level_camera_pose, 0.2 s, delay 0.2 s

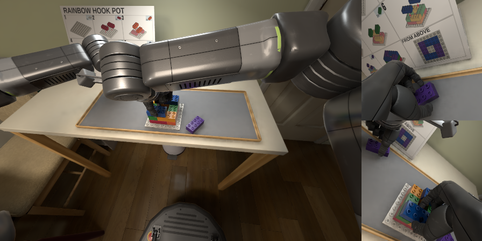R -86 303 280, 0 100 1, 15 -1 99, 15, tips 15 25 124, 16 67 125, 6 45 62, -10 42 56, -22 41 51. L -238 350 450, 0 100 0, 33 0 -94, 24, tips 15 -20 124, 15 -74 126, 7 -44 74, -10 -41 66, -22 -39 59. Base. Head 6 39. Camera 1198, -2 80 60, 100 2 0
R479576320500600501515499599015t500500500i500500500m500500500r500500500l500500500 L440588362500600500533500406024t500500500i500500500m500500500r500500500l500500500 B500500500 E500500

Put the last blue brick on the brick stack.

R479577320500600501515499599001t500504499i500496499r500501500l501499501 L440587362500600500533500406024t500499500i500499500l500500499
